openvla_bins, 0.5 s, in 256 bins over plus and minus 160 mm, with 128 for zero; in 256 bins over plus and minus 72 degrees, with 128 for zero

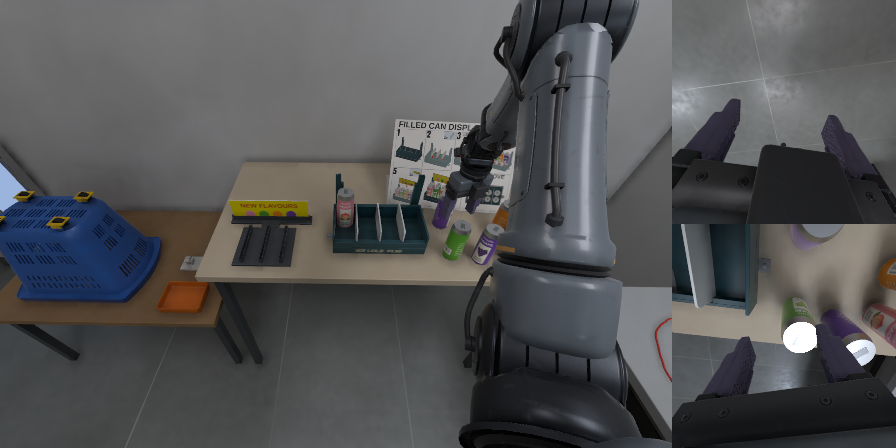R 334 -36 807, 0 71 71, 96 -20 20, 68. L -451 609 490, 0 71 71, 34 -67 67, 94. Base. Head -70 45. Camera 1523, 0 -71 -71

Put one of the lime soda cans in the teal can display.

146 141 132 128 123 124 185 128 128 128 128 128 128 255 128 128 128 128 128
